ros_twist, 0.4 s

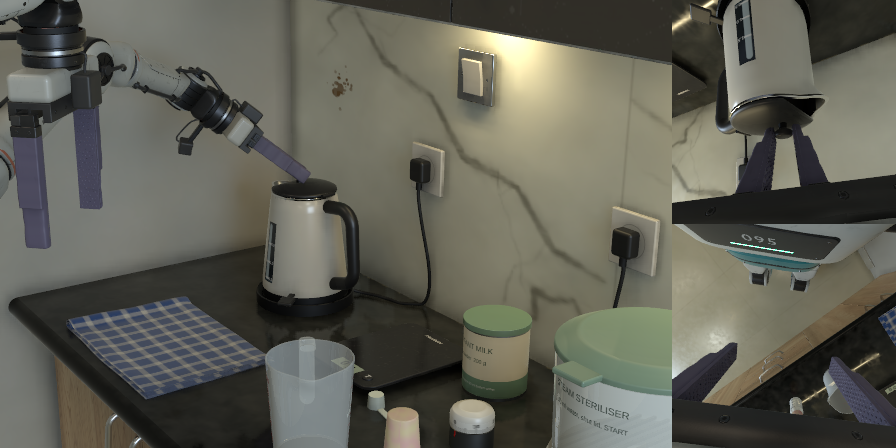R 299 55 410, 0 0 -100, 0 100 0, 128. L 373 875 242, 69 35 -63, -45 89 0, 23. Camera 804 -1026 778, -18 93 -31, 98 19 0

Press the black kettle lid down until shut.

right_twist: {linear: {x: 0.000, y: 0.000, z: 0.000}, angular: {x: 0.00, y: 0.00, z: 0.00}}
right_gripper: {position: 0.128}
left_twist: {linear: {x: 0.001, y: 0.001, z: 0.004}, angular: {x: 0.00, y: 0.01, z: 0.00}}
left_gripper: {position: 0.018}
